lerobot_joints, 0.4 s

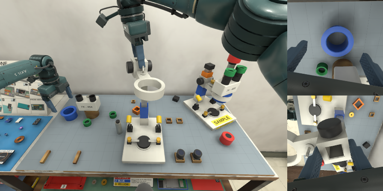R joints 118 -8 -102 42 -66 106 121, 526 16 1164, 1 -14 -99, 96 29 -3, 47. L joints 90 42 -100 50 -84 82 -97, 594 404 921, 1 0 -100, 97 -25 1, 98. Torso joints 391. Base. Head 0 38. Camera 116 0 1333, 79 0 -61, 0 -100 0
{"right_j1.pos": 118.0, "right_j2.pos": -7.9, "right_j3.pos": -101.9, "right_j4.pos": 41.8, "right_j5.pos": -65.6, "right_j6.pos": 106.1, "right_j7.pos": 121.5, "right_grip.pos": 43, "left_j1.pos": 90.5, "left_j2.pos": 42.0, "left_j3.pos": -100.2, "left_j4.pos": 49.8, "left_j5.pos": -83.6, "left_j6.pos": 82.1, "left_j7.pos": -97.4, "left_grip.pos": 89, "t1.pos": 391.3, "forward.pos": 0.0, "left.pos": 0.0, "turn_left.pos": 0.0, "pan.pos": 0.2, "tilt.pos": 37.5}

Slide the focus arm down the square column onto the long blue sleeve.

{"right_j1.pos": 117.5, "right_j2.pos": -8.8, "right_j3.pos": -103.8, "right_j4.pos": 45.8, "right_j5.pos": -64.3, "right_j6.pos": 105.0, "right_j7.pos": 142.5, "right_grip.pos": 34, "left_j1.pos": 90.5, "left_j2.pos": 42.1, "left_j3.pos": -100.2, "left_j4.pos": 49.9, "left_j5.pos": -83.6, "left_j6.pos": 82.1, "left_j7.pos": -97.3, "left_grip.pos": 89, "t1.pos": 391.4, "forward.pos": 0.0, "left.pos": 0.0, "turn_left.pos": 0.0, "pan.pos": 0.2, "tilt.pos": 37.5}
